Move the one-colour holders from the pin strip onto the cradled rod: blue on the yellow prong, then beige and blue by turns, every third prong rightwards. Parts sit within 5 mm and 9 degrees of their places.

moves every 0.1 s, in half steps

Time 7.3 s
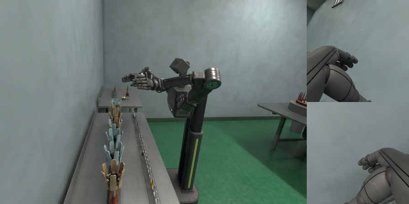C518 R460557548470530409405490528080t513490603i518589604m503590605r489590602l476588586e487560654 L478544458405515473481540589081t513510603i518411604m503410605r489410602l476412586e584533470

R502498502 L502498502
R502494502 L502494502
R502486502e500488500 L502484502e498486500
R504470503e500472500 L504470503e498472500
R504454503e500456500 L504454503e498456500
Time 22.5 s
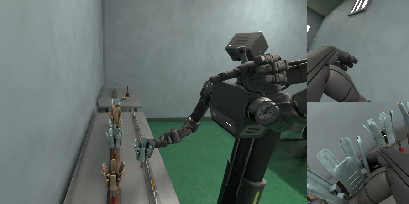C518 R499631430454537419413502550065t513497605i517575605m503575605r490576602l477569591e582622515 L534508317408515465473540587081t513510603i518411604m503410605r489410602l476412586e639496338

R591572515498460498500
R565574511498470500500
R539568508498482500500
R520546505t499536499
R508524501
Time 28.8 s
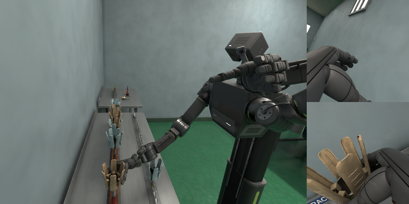C518 R468636389470535411405500532070t513498604i518581605m503580605r489583602l476582588e552613477 L534508317408515465473540587081t513510603i518411604m503410605r489410602l476412586e639496338

Rt500495499i500494500m500495500r500495500
Rt500493499i500497501m500499500r500493500l500496502
Rt500506501i500492501m500496500l500494503
R502496502t501529503i500482499m500489499r500498500l500496502
R502478502t501542500i500476496m500484498r500495500l501492502
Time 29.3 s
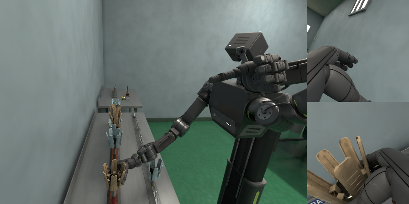C518 R468636390470535411405500532066t513496604i518575606m503575605r489576602l476577591e552613477 L534508317408515465473540587081t513510603i518411604m503410605r489410602l476412586e639496338

R502454502i499476497r500493500l501491501e477488521
R502420502t501538499e465478532
R505398507500498500500i500475497m501485498
R516394529t500538499
R529412553
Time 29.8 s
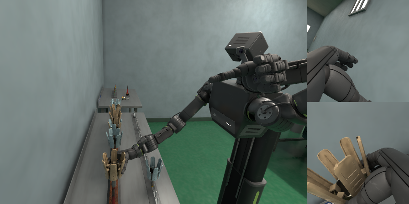C518 R468621391470536411405500532065t514497605i518575605m503575605r489575602l477568592e546610484 L534508317408515465473540587081t513510603i518411604m503410605r489410602l476412586e639496338

R543456583t499538499
R553496600498500500500e532518605
R559528611r501493500e549522614
R561538615t500537499
R561542615
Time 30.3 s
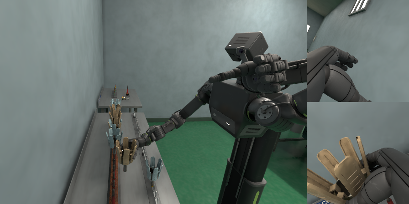C518 R479619410470535411405501532065t513497605i518575605m503575605r490575602l477568592e552613506 L534508317408515465473540587081t513510603i518411604m503410605r489410602l476412586e639496338

R561542615498498500500
R561542615r500493500
R561542615498500498500e577488602
R561542615e580482596
R561542615e584476591
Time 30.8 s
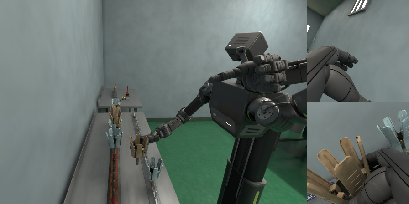C518 R491628434471535411405502532065t513497605i518575605m503575605r489575602l477568592e568612528 L534508317408515465473540587081t513510603i518411604m503410605r489410602l476412586e639496338

R561544614498500500500i499475497e592474581
R561544614e595474572
R557550609498498500500e599478554
R553556600
R538564572t499537499
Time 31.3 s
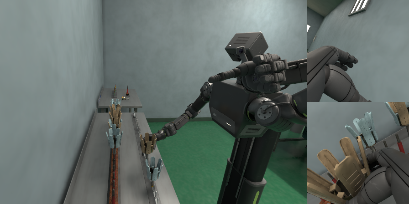C518 R503637457472534410405503531065t513497605i517575605m503575605r489575602l477568592e588607542 L534507317408515465473541587081t513510603i518411604m503410605r489410602l476412586e639496338

R524564544
R512546518
R505524507
hold
hold
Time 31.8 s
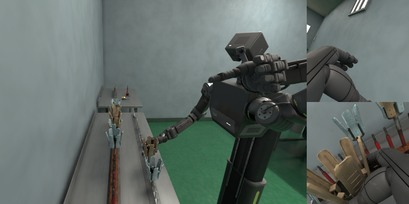C518 R506646463472534410405503531065t513497605i517575605m503575605r489575602l477568592e597610539 L534508317408515465473540587081t513510603i518411604m503410605r489410602l476412586e639496338

Rt500536500
Rr501493500
hold
R502502500
R502508498502500498500
R502518498
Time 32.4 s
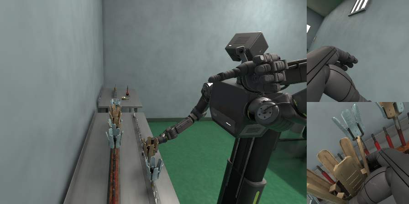C518 R506646463472534410405503531066t513497605i517575605m503575605r490575602l477568592e597611539 L534508317408515465473540587081t513510603i518411604m503410605r489410602l476412586e639496338

R502526500
R502540502
R502552500
R502556500
R502550500
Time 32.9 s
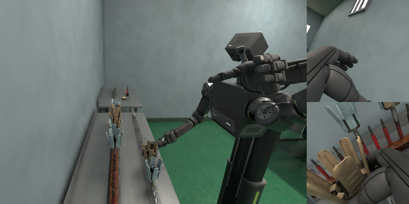C518 R506655462472535411405503531066t513497605i517575605m503575605r490575602l477568592e599615533 L534508317408515465473540587081t513510603i518411604m503410605r489410602l476412586e639496338

R502536500502502500500r500494500
Rt500536500
hold
R502500500500500500500
hold
R502498502
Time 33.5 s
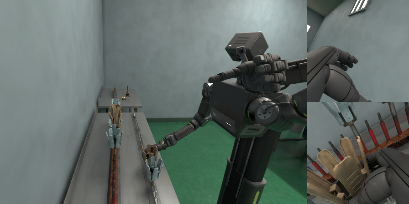C518 R506660462472536411405503531066t513497605i517575605m503575605r489575602l477568592e601617528 L534508317408515465473540587081t513510603i518411604m503410605r489410602l476412586e639496338

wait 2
R502502500t500522502i500485499m500491499r500496500
R502504500t500504501i500497500m500498500r500499500
Rt500499500i500501500m500501500r500501500l500501500
Rt500499499i500501500m500501500r500502500l500502500
Rt499499499i500501500m500502500r500502500l500502500
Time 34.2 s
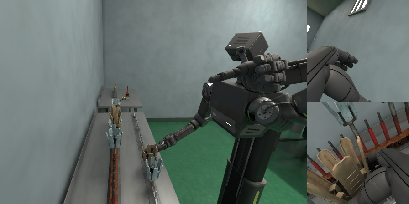C518 R506660462472536411405503531071t513493604i517577605m503577605r489577602l477569592e601618528 L534508317408515465473540587081t513510603i518411604m503410605r489410602l476412586e639496338

R501498504t499499499i500502500m500502500r500503500l500503500
R506492515t499492496i500510500m500510500r500510500l500509498
R511480534t500486493i500518495m500518496r500518497l500514495
R520460557t501488494i500514495m500515496l499519491
R524440574500502500500t500494497l499515492
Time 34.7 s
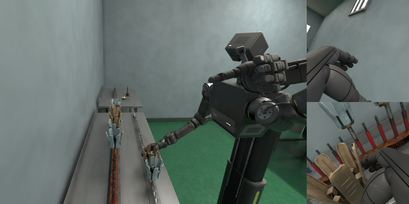C518 R508658467472536411405503532080t513481598i517591603m503593603r489594600l477584587e602615532 L534508317408515465473540587081t513510603i518411604m503410605r489410602l476412586e639496338

R521412564500504500500t500499500i500506497
R510390542500508502500t501502501
R486380516500514502500t501503502l500501499e469432574
R457386504500520502500t500503502e442446556
R421418499500526502500t499502501l500501499
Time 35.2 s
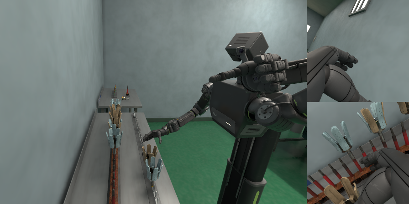C518 R507637476465536414408503539080t513482600i517594602m503596602r489596599l477592583e600601549 L534507317408515465473541587081t513510603i518411604m503410605r489410602l476412586e639496338

R395452500502530502500l500503498
R377480501502534502500
R370490502502534500500e410542447
R369494500502534500500l499500500e410544435
R372496494504532501500l500499500e409540427
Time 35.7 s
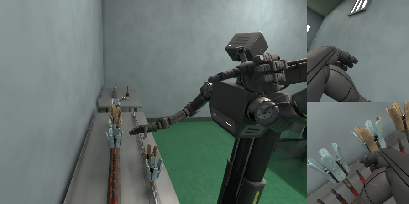C518 R482630476446537424419501559080t512484600i517594602m503596602r489596599l476594581e582606542 L534508317408515465473541587081t513510603i518411604m503410605r489410602l476412586e639496338

R379506481504528501500e415542413
R390516466502522500500e420538406
R410524453e432532408
R431526448l500500501e443524415
R450524451e457516429
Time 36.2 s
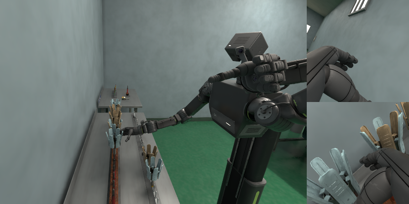C518 R459634470436537433428501569080t512484600i517594602m503596602r489596599l476594581e566614524 L534508317408515465473540587081t513510603i518411604m503410605r489410602l476412586e639496338

R465520461e469510445
R481512475e481506465
Re490504482
hold
R502500502
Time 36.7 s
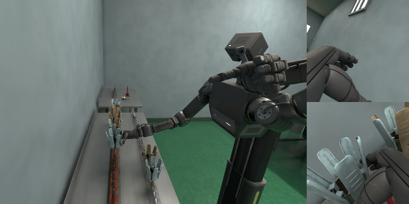C518 R454636464436538433428500570080t512484600i517594602m503596602r489596599l476593582e562615517 L534508317408515465473540587081t513510603i518411604m503410605r489410602l476412586e639496338

hold
Rt500502501i500494502m500498501r500495502l500494504
R498500498t500508504i500487504m500492504r500490503l500490506
R497500495t500511504i500485502m500489503r500487502l500488507
Rt500511503i501490500m500489502r500490501l500493504
Rt500509502i501494499m500489501r500489500l500496502
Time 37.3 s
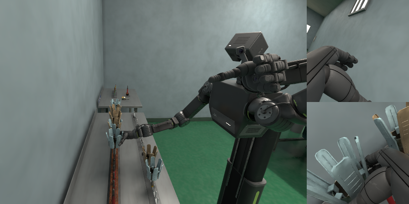C518 R453637464436538433428500570074t513494604i517577606m503585605r489583602l476581589e562615516 L534508317408515465473540587081t513510603i518411604m503410605r489410602l476412586e639496338

R502498498t500503500i500505499m500494500r500494500l500497501
R502498500t500492498i500505500m500495500r500495500l500496502
Rt500494499i500501500m500499500r500497500
Rt500512501i500492500m500498500r500498500
Rt501530502i500485500m500495500r500497500
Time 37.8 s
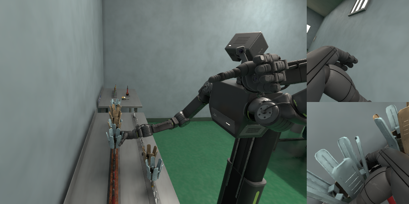C518 R453636464436538433428500570072t513493604i518578605m503578605r489576602l476577591e562615516 L534508317408515465473540587081t513510603i518411604m503410605r489410602l476412586e639496338

R502496500t502542498i500481500m500491500r501495500l501498501
R502478500t501539496i499479499m500490499r501492500
R502454500t501539495i499477498m501488499l500497500
R502422502t501538495e480476529
R505400505e476466539
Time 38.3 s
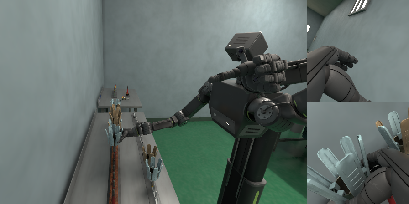C518 R453631464436538433428500570064t513500605i517577605m503577605r489577602l477572593e560614518 L534508317408515465473540587081t513510603i518411604m503410605r489410602l476412586e639496338

R522400515500494502500e487460561
R546418531500488500500
R570464548500480500500m500489499
R587508559498476500500t500538495
R596542564498472500500
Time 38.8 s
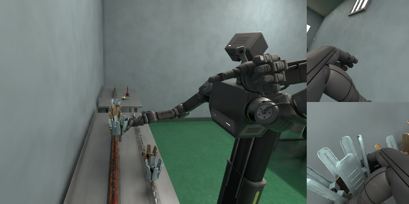C518 R463617470442538428422501563064t513500605i517577605m503577605r489576602l477571593e564606535 L534508317408515465473540587081t513510603i518411604m503410605r489410602l476412586e639496338

R598554566498472500500e587458587
R598558566498470500500t500537496i500478499
R598558564498470498500
R600560564498470498500
R598560564500472498500
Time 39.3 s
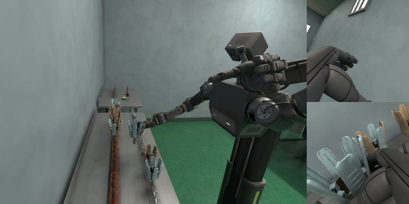C518 R483629483458537417411502546064t513500605i517576605m503577605r489576602l477571593e583597550 L534508317408515465473541587081t513510603i518411604m503410605r489410602l476412586e639496338

R594564562500474500500t501538495
R585570556500476500500i500477498
R561572539498484500500
R537566523498490498500
R515546508i500478498l500502499
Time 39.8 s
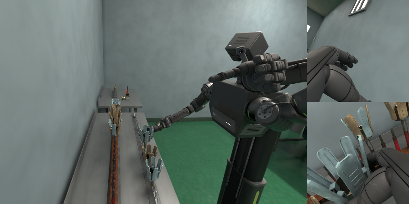C518 R499643493471536411405503532064t513500605i518576605m503577605r489576602l477572593e597598551 L534507317408515465473541587081t513510603i518411604m503410605r489410602l476412586e639496338

Rt501537496
R502506500
Rt500536496i499479499
hold
Rm500490499
Rt501536496
R504502501502502502500
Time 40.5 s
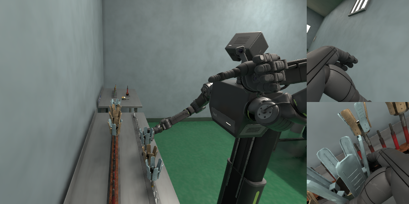C518 R500646494472537411405503531064t512500605i517576605m503577605r489576602l478571593e597600550 L534507317408515465473541587081t513510603i518411604m503410605r489410602l476412586e639496338

R506508501504502503500
R506516501l499503499
R504524501502502500500
R502538498
R502552498
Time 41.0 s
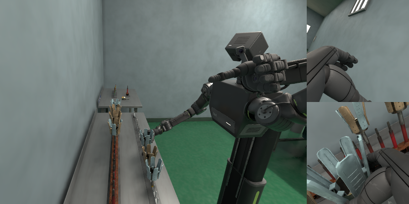C518 R500650494471538412405502532064t513500605i517576605m503577605r489576602l478571593e598602547 L534507317408515465473541587081t513510603i518411604m503410605r489410602l476412586e639496338

R502558500
R502552500
R502536500
R502520500
R502506500
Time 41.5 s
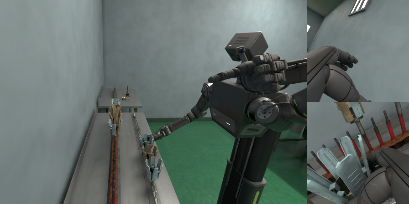C518 R500660494471538412405502532064t513500605i517576605m503577605r489576602l478571593e598608541 L534508317408515465473541587081t513510603i518411604m503410605r489410602l476412586e639496338

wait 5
R502498498i500478499
hold
hold
Rt501537496m500489499
hold
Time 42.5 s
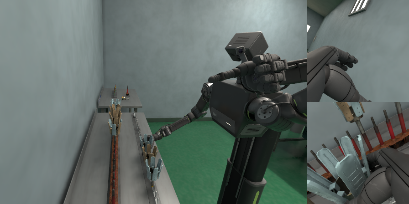C518 R500660493471538412405502533064t512500605i518576606m503577605r489576602l477572593e598608541 L534508317408515465473541587081t513510603i518411604m503410605r489410602l476412586e639496338

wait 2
R502502500t501525499i500485499m500493499r500495500
R502504500t500506500i500497500m500498500r500499500l500501500
Rt500499500i500501500m500501500r500501500
Rt500499500i500502500m500502500r500501500l500501500
Rt500499500i500502500m500502500r500502500l500502499
R502498502t500499500i500502500m500502500r500503500l500503499
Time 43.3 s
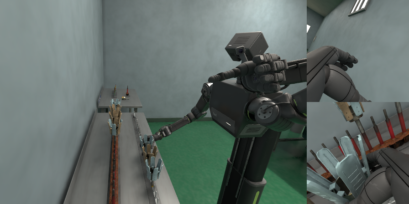C518 R500661493471538412405502533070t512497604i518579605m503579605r489578602l477573592e598609541 L534507317408515465473541587081t513510603i518411604m503410605r489410602l476412586e639496338

R506492515t500494499i500504501m500508500r500509500l500508497
R512482532t500488496i500512497m500513498r501511499l499517492e516486516
R516466559500502500500t500488495i500513495m500514496r501513497l499515492
R515454579500506500500t500493497r500509497
R490446587500518502500r500506498l500505497
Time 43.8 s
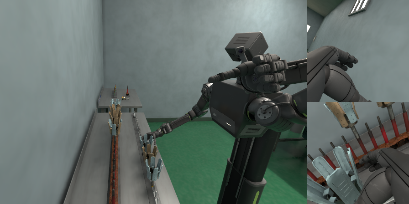C518 R502656501470538413406502534080t512484600i518593602m503594602r490594600l477587586e601604545 L534508317408515465473541587081t513510603i518411604m503410605r489410602l476412586e639496338

R460446585500530502500t500499500i500502499l500503498
R433450575500540502500l500503498
R422454570500544502500l499504497
R416456565500546502500
R415458563499546504500
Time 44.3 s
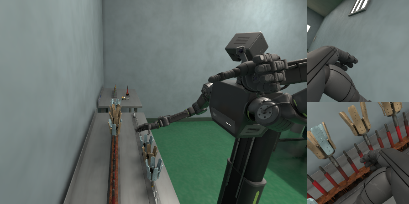C518 R489646518448538424418501557080t512484600i518595601m503596602r489596599l477592582e599602548 L534507317408515465473541587081t513510603i518411604m503410605r489410602l476412586e639496338

R415458563500548502500
R416458563500548502500
R415456561500548502500e446518480
R415456561500548502500
R411458560500548502500
